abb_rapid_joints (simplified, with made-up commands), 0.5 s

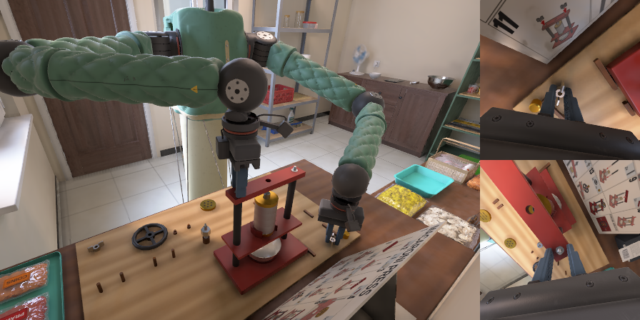R joints 91 39 -89 97 90 -91 -25, 824 -150 275, 0 0 -100, 99 -11 0, 26. L joints 68 35 -83 88 72 -84 13, 841 148 28, 0 0 -100, -65 -76 0, 16. Torso joints 730. Base. Camera 1212 -306 571, -81 33 -49, 36 93 3
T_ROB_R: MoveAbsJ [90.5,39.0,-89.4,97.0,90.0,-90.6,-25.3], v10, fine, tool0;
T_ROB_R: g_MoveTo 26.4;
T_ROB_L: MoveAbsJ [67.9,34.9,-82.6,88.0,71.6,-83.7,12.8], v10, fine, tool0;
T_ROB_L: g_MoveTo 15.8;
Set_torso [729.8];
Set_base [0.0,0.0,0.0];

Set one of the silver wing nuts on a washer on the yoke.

T_ROB_R: MoveAbsJ [93.1,45.7,-89.3,100.5,90.7,-94.2,-30.4], v200, fine, tool0;
T_ROB_R: g_MoveTo 30.4;
T_ROB_L: MoveAbsJ [72.1,35.8,-78.8,92.7,74.8,-90.7,13.8], v200, fine, tool0;
T_ROB_L: g_MoveTo 0.0;
